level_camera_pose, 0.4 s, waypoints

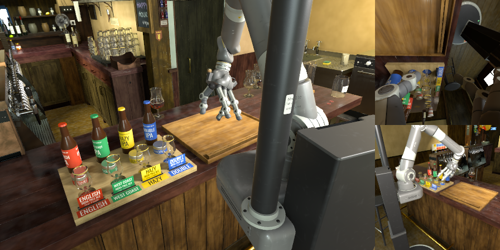R 82 421 925, -27 91 -31, 58 -10 -81, 79, tips 0 -52 176, 30 124 157, 0 50 178, -30 124 157. Base. Camera 622, -2 46 89, 100 4 0
R520605481473591469558490419079t500500500i500500500m500500500r500500500 B500500500

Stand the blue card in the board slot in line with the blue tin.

R523603483473591469558490419080t500499500
